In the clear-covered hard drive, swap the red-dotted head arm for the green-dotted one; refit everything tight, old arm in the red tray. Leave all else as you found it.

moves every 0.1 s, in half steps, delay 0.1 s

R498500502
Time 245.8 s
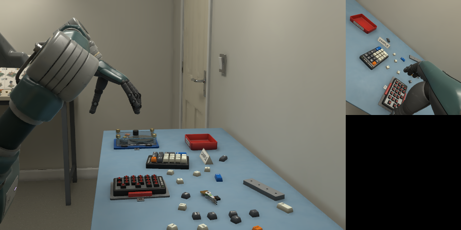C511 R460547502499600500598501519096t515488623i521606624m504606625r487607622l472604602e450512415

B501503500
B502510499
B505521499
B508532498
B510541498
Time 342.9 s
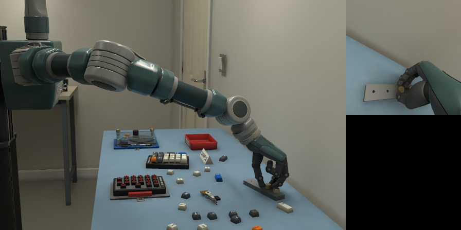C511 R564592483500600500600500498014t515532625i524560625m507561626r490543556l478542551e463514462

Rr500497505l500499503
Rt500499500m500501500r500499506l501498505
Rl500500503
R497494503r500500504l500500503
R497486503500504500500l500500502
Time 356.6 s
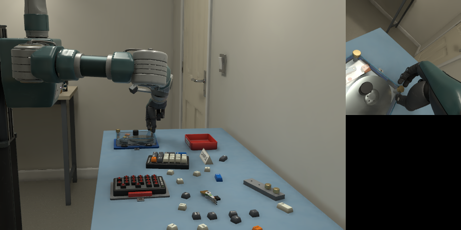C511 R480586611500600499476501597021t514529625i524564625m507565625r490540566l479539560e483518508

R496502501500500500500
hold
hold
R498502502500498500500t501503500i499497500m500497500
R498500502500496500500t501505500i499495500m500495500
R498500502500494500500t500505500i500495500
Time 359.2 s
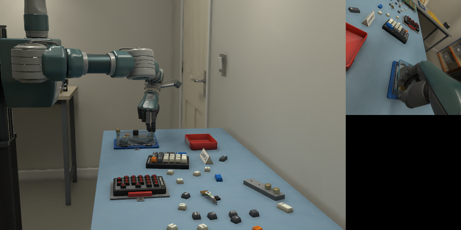C511 R480586612500600500503500400007t514536624i524558625m506559625r490541557l478542551e473517559

R502500500500394500500
R500500500498394500500
R500500500498394500500
R500500500500394500500t503514495i499494498r500501499
R500500500500396500500
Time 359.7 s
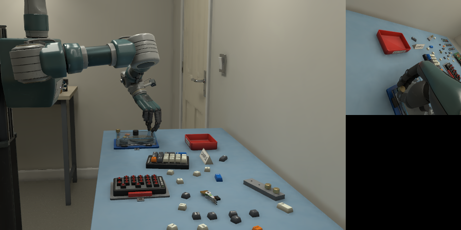C511 R480586612500600499584500446007t513535624i523556625m506558625r490542556l478542551e476505549

R500500500500396500500
R500500500500396500500e544612370
R500500500500396500500e540668349
R503500497502396500500
R500500500500404498500
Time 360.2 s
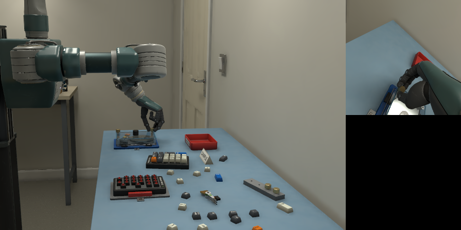C511 R480586612500600500592501539007t515534624i523555625m506557624r490543556l478542551e483521521

R500500502500418500500
R500500500502438500500
R500500500502460500500
R500500502500480500500
hold
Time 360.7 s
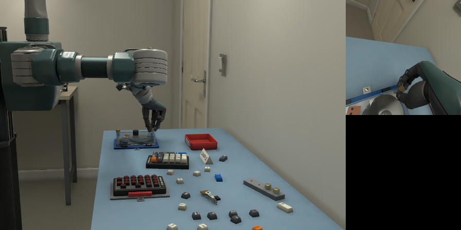C511 R480586611500600500557500582007t515535624i524556625m506557625r490543556l478542551e483518511

hold
R500500502502502500500t500511497i499496499m500496498
R500498502500506500500t500504499i500499499m500498499
R500498502500510500500t500499500i500501500m500501500
R500498502500518500500t500499500i500501500m500501500
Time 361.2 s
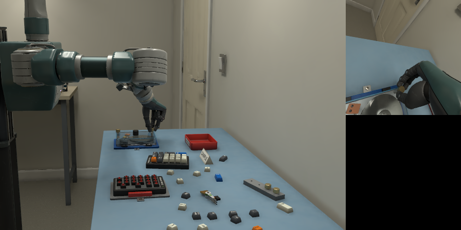C511 R480586611500600500556500583008t515534624i524556625m506558625r490543556l478542551e483518510

R500498502500536500500t500499500i500502500m500502500
R498498502500558500500t500498500i500502500m500503500
R498500502500582500500t500496500i500506500m500505500r500499501l500499501
R497500503500602498500i500506500r500499502
R497500503498610498500t500498500m500503500r500498506l500499504
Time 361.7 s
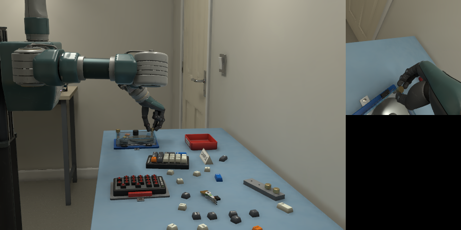C511 R480585611499600500590500543017t515530624i524561625m506562625r490542556l478541551e483522524

R497500503498610498500r500499505l501497505
R498500502500610500500l501498506
R498500502500610500500r500498503l501499504
R498500502498610500500r500499503l500501503e474488582
R498500502498610500500r500499503l500500502e474450576
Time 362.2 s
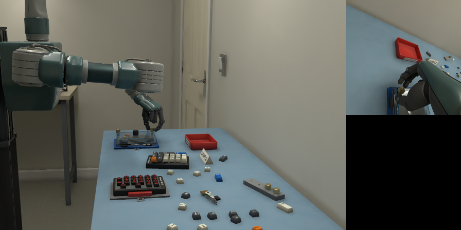C511 R480586612499600501583501445021t515528624i524564625m506564625r490540563l479539558e478527547

R500496500500612498500e476450564
R500500500500612498500r500500502e477468550
R500500500500610500500r500501501e482488537
R500496498502608500500r500501501
R498498498502610498500e499518504
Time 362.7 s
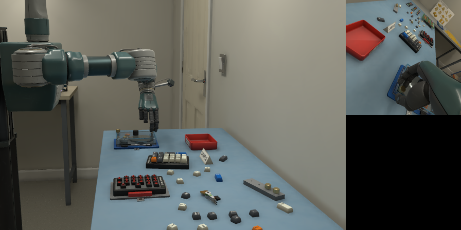C511 R480585612500600500505500400021t515528624i524564625m506564625r490540566l478539559e473520559

R498500498502610498500
R498500498502610500500
R498502498502610500500
R498500498500608498500
R497500497502608498500
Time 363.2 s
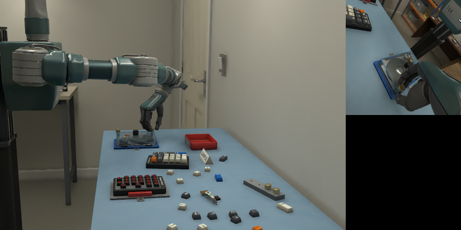C511 R480586612500600500417500444021t515528624i524564625m506564625r490540566l478539559e475526553

R497498497502610498500
R497498495502610500500
R495500497502610500500
R494500499502610498500
R496500499502610498500
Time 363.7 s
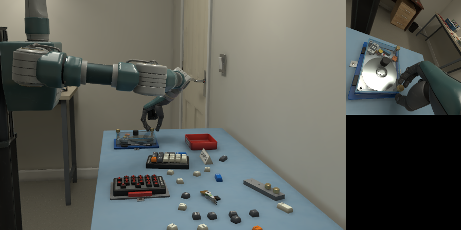C511 R480586612500600499409500542021t515528624i524564625m506564625r490540566l478539559e482528527

R496500499502606498500e502448421
R494502501502586498500
R494502501502560498500e497432475
R494502501502532498500
hold
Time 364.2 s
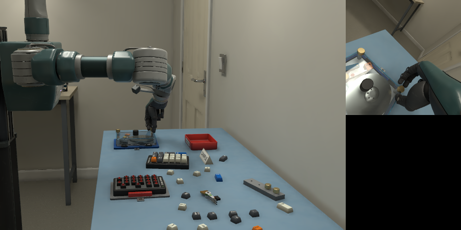C511 R480586611500600499471501596021t515528624i524564625m506564625r490540566l478539559e483516510

R498500502500502500500
hold
hold
R498500502500498500500t500503500i500498500m500498500
R498502502500496500500t500505500i500496500m500496500
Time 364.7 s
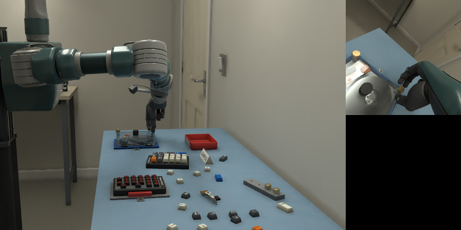C511 R480586611500600500476500597020t515529624i524564625m506564625r490540566l478539559e483513510

R498502500500494500500i500496500
R498502502500490500500t500505500i500496500m500496500
R498502502500484500500t500505500i500496500m500496500
R497502503500476500500t499505499i500496500m500496500
R498502502500460500500t499501499m500495500
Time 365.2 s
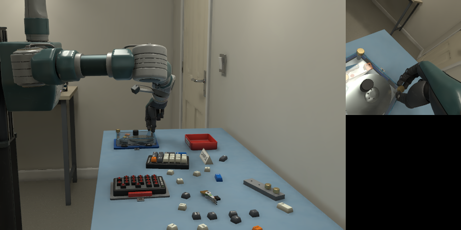C511 R480586611500600500467500594010t516534625i524559625m506559625r490540566l478539559e483516510

R500502502500440500500t499506498i499498499m500499499
R500502502498418500500t500511497i498496498m500497498r500500497l501501498
R500502502498402500500t501516495i498494497m499496497
R497502503500396500500t501514495i498492497r500500497l501501497
R497500503500396500500t500513496i499491497m500495498r500500497
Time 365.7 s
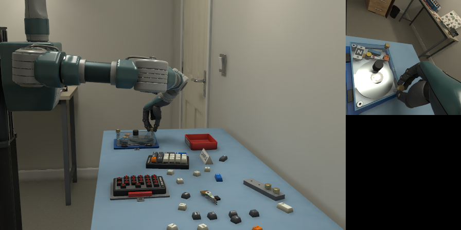C511 R480586611500600500410500543007t516536624i524560625m506557624r490540563l479540557e483526526

R500500502498394500500t500512496r500500497l500500498
R500500502496394499500r500500497l500500498
R500500502497394497500
R500500500498396498500r500501497l500501498
R500500500498396500500
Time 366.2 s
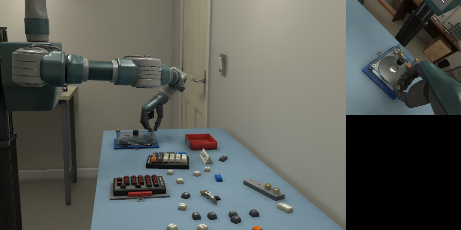C511 R480586612500600500414500449007t516537624i524560625m507558625r490540560l479540554e476525551

R500500500498396500500
R502500500498396498500r500501498l500501498
R502500498498396498500
R502500498498396500500e500488502
R502500498498396500500t502511496m499494497r499501499e509500486
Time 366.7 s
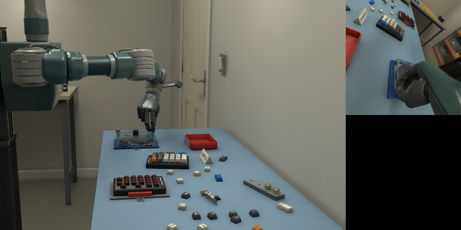C511 R479586612499600500484500401007t515537624i524559625m506558625r490542557l478541552e472520559

R504500499500396498500
R504500499500396498500
R502500498500394498500
R502500500500394500500t504513496i498494498r500501499
R502500500500396500500
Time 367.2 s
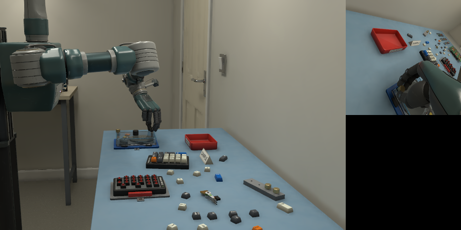C511 R479586612500600499572499431007t514535624i524557625m505557624r490542556l478542551e475514553

R502500500502396500500
R502500500502396500500m501497499e537578391
R502500502502394500500
R502500500502396500500
R499500504500396498500t500515495e511514400
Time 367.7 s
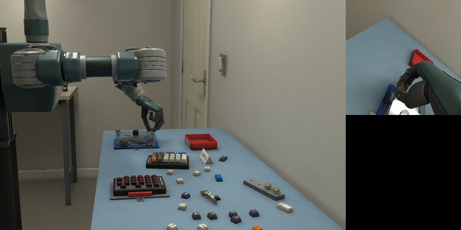C511 R480586611500600499595501530007t517534624i523558625m506555624r490543556l478542551e483517527

R497500503502404500500
R498500502504418501500
R497500503502438500500
R497500503502458500500
R497500503502478500500
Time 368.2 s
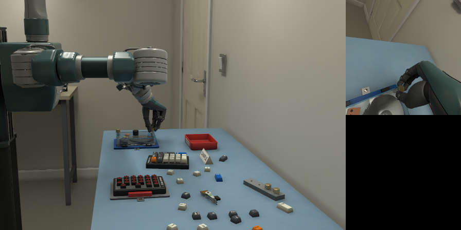C511 R480586611501600499559501581007t516535624i523558625m506556624r490543556l478542551e483518512

hold
hold
R498500502500500500500
hold
hold
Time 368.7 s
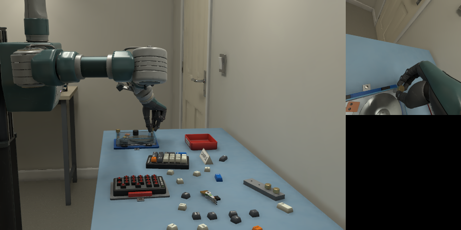C511 R480586611501600499554501584007t516535624i523558625m506556624r490543556l478542551e483517511

hold
R497500503502504500500t500513496i499495498
R497498503502506502500t500505498i500498499m500499499
R497498503502510502500t500499500i500501500m500501500
R497498503502518500500i500501500m500501500
R497496503502538498500t500499500i500502500m500502500
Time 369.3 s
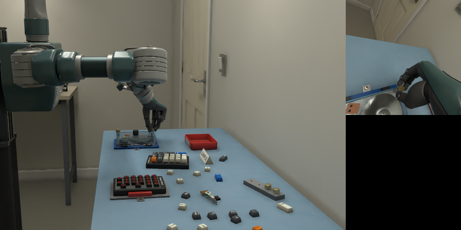C511 R480586611500600499559501581010t516533624i524559625m506557624r490543556l478542551e483518511

R495498503502560500500t500498500i500502500m500503500
R495500503500582500500t500497500i500504500m500504500
R497500503500600500500t501497499
R499498504500610498500t500498499m500504500r500498502l500499502
R497500503500612498500t499499500m500503501r500499504l501497503
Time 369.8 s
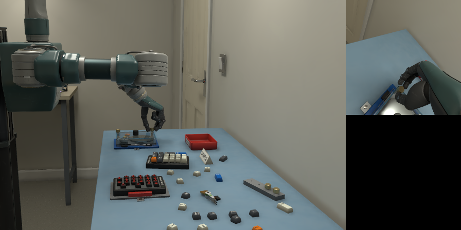C511 R480585611500600500594500534017t516530624i524563625m506561624r490543556l478542551e483522524

R497500503498610498500i500501500m500503501r500498507l501498505
R498500502498610500500l501499503
R498500500500612500500r500500504l500500502e476494577
R498500500500612500500r500500502l500500502e474458572
R500496500500610498500r500500502e476452564
